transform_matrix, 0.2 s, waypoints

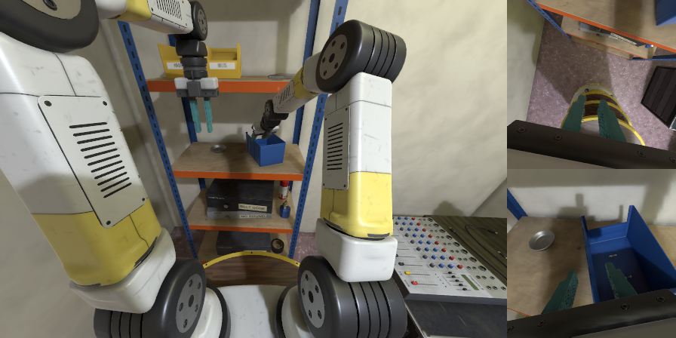R 783 -36 152, 68 23 -69, 35 -94 3, 50. L 490 151 302, 0 0 -100, 0 -100 0, 24. Camera -46 -1 476, 85 -1 -52, -1 -100 0
right matrix: 0.644 0.346 0.682 0.783 0.258 -0.938 0.232 -0.036 0.720 0.026 -0.693 0.152; gripper: 0.050
left matrix: 1.000 0.000 -0.005 0.490 0.000 -1.000 0.001 0.151 -0.005 -0.001 -1.000 0.302; gripper: 0.024

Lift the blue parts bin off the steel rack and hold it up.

right matrix: 0.644 0.346 0.682 0.783 0.258 -0.938 0.233 -0.036 0.720 0.026 -0.693 0.152; gripper: 0.051
left matrix: 1.000 -0.001 -0.004 0.490 -0.001 -1.000 0.001 0.151 -0.004 -0.001 -1.000 0.302
